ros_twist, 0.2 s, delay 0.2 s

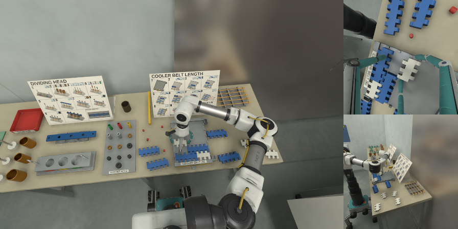R 388 -92 43, -22 5 -97, 96 -17 -23, 98, tips 0 -55 199, 48 28 200, -48 28 200. Base. Head -6 60. Camera 68 -14 995, 49 -5 -87, -10 -99 0

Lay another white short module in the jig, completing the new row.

twist: {linear: {x: 0.037, y: 0.003, z: 0.022}, angular: {x: 0.01, y: 0.09, z: 0.13}}
gripper: {position: 0.081}
thumb: {thumb_x: 0.000, thumb_y: 0.047, thumb_z: 0.000}
index: {index_x: -0.040, index_y: -0.025, index_z: 0.000}
middle: {middle_x: 0.039, middle_y: -0.021, middle_z: 0.000}
cmd_vel: {linear: {x: 0.000, y: 0.000}, angular: {z: 0.00}}
head: {pan: 0.00, tilt: 0.00}
